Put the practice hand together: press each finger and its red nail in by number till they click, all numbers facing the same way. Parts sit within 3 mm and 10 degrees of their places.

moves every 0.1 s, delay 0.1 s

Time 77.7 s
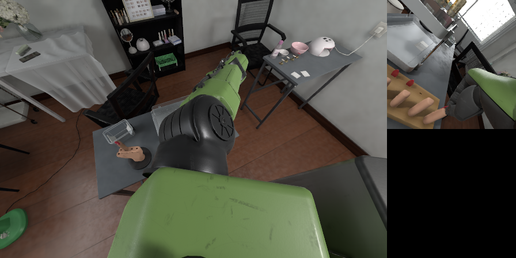C560 R528650406482597518405488471000t515542624i516554625m506545562r490543556e535580347 E418560

R500495500t504518493
R500494500500500500500i504481492
R500496499t504518493i504482492
hold
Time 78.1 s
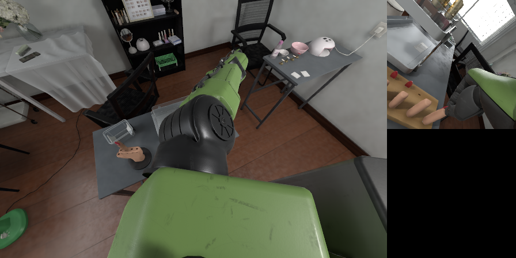C560 R527648406482597517405488470000t515541625i516553625m506545562r490543556e535579347 E418560

hold
Rt503518493
Ri503483493
R500498500
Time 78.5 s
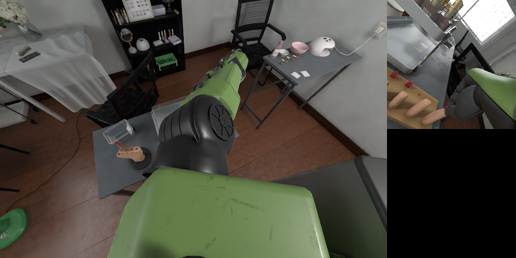C561 R527648406482597517405488470000t515541625i516553625m506545562r490543556e535579347 E418560

R500493500499499501500
R498487501498498500500
R491481501497494499500
R478478499495489498500
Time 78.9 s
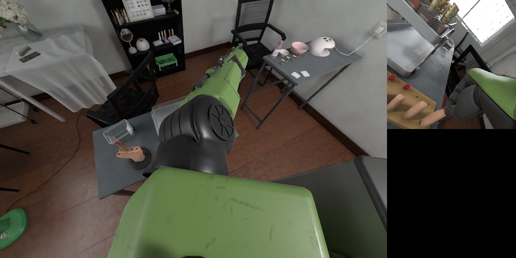C561 R527644406482597515406487469000t515541625i519553626m506545562r490543556e534578347 E418560

R460479494493483499500
R447482489492479500500
R441485485493479501500
R440487481494480502500t504517493i501483492
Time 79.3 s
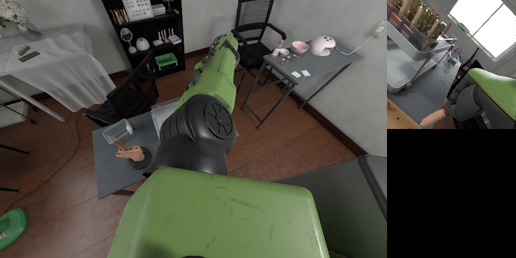C561 R509635403481598500417484447000t515541625i519553626m506545562r490543556e527569352 E418561

R442489478494481503500
R443490477495482503500
R444490476496484504500
R443489474496485504500
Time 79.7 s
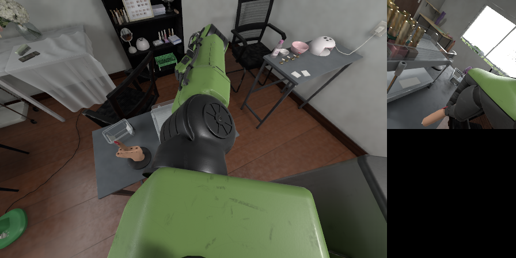C560 R483630393479597487436476427000t515541625i516553625m506545562r490543556e516561356 E418561

R445489470497485504500
R447488468498486504500
R448487467499488504500
R450486465499489504500
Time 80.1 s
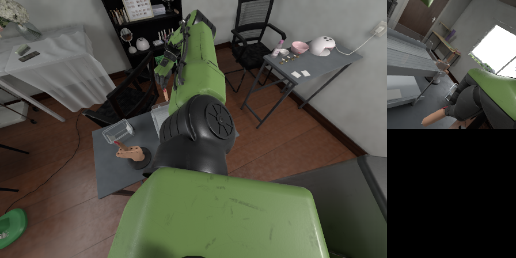C560 R459626380478595478454470416000t515541625i517553625m506545562r490543556e506553358 E418560

R452485462500490504500
R454484460500491504500
R457483457500492503500
R459482456501493503500
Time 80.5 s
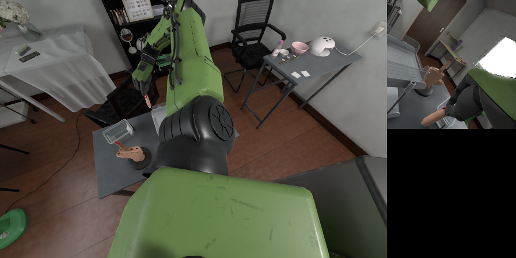C560 R439620363478594474469468410000t515541625i517553625m506545562r490543556e497544357 E418560

R462480454502494504500
R466480451502494504500
R471479448503495504500
R475478446503496504500
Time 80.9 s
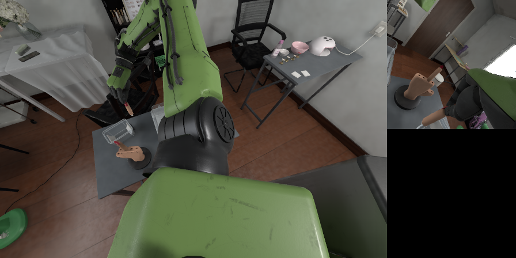C561 R423611342476594475480470407000t515541625i517553625m506545562r490543556e491534355 E418560

R480477444504496504500
R487477442504496504500
R494477441504497504500
R501477441504498505500
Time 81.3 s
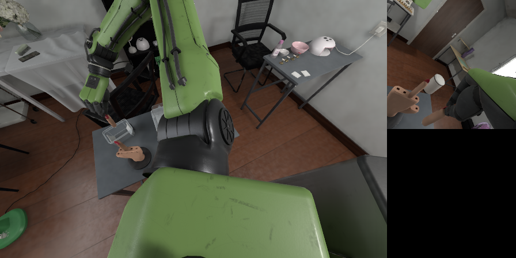C560 R416602318474594480487476404000t515541625i517553625m506545562r490543556e487523351 E418560

R509478442504497504500
R516481447503496502500
R519487457502497500500
R517492471501498499500
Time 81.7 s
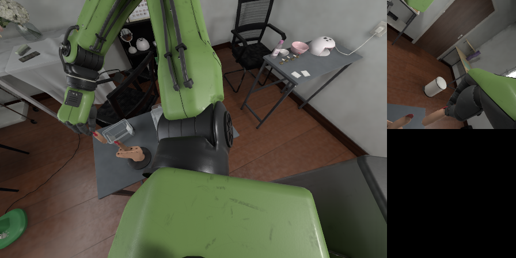C560 R420593295471595485493482402000t515541625i517553625m506545562r490543556e487509346 E418560

R510496487
hold
R500501501500500500500
hold
